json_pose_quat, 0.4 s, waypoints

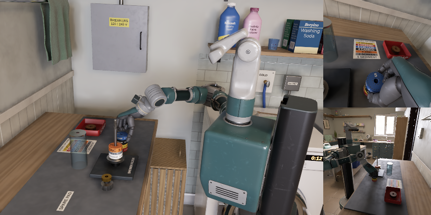R 515 -102 65, 3 33 -94, 100 -9 0, 27, tips 15 17 124, 16 74 125, 7 43 71, -10 40 63, -21 39 58. Base. Camera -74 754 580, 41 -84 -34, -89 -45 5
{"arm": {"position": [0.515, -0.102, 0.065], "rotation": [0.115, -0.729, -0.663, -0.123], "gripper": 0.027, "thumb": [0.015, 0.017, 0.124], "index": [0.016, 0.074, 0.125], "middle": [0.007, 0.043, 0.071], "ring": [-0.010, 0.040, 0.063], "little": [-0.021, 0.039, 0.058]}, "base": [0.000, 0.000, 0.000]}

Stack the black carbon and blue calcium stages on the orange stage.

{"arm": {"position": [0.510, -0.091, 0.133], "rotation": [0.114, -0.729, -0.663, -0.123], "gripper": 0.012, "thumb": [0.015, 0.031, 0.122], "index": [0.017, 0.059, 0.122], "middle": [0.007, 0.043, 0.067], "ring": [-0.010, 0.040, 0.059], "little": [-0.020, 0.040, 0.055]}}
